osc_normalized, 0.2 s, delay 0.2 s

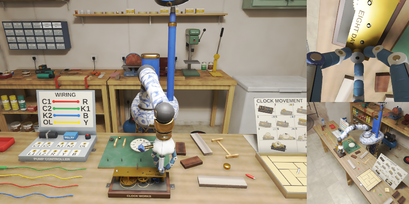R 679 89 101, 0 0 -100, -98 18 0, 24, tips 0 -20 145, 18 10 147, -15 11 146. Base. Camera 1315 72 651, -93 -3 -38, -3 100 0

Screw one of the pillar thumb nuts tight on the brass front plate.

[0.002, -0.001, -0.001, 0.000, 0.001, 0.008, 0.68, 0.000, -0.019, 0.007, -0.025, -0.010, 0.000, -0.014, -0.010, 0.002, 0.000, 0.000, 0.000]
